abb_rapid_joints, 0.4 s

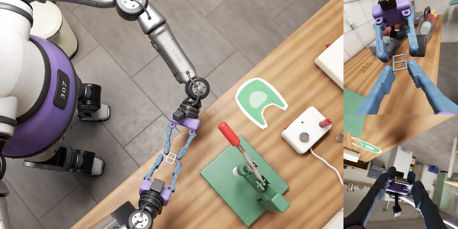R joints 103 65 -123 105 -19 29 -85, 512 -208 163, 30 83 -47, -94 34 -1, 42. L joints 81 1 -106 50 -2 55 -102, 525 -169 144, -29 -92 -26, -95 30 0, 25. Torso joints 299. Camera 528 -295 1207, -1 22 -97, 100 6 0
T_ROB_R: MoveAbsJ [102.8,64.9,-122.7,105.0,-19.3,29.0,-84.9], vmax, fine, tool0;
T_ROB_R: g_MoveTo 41.6;
T_ROB_L: MoveAbsJ [80.8,0.5,-106.3,49.8,-1.9,54.7,-102.4], vmax, fine, tool0;
T_ROB_L: g_MoveTo 25.0;
Set_torso [298.6];

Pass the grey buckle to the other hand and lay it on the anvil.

T_ROB_R: MoveAbsJ [102.1,64.0,-122.2,105.3,-19.3,27.2,-84.9], vmax, fine, tool0;
T_ROB_L: g_MoveTo 17.0;
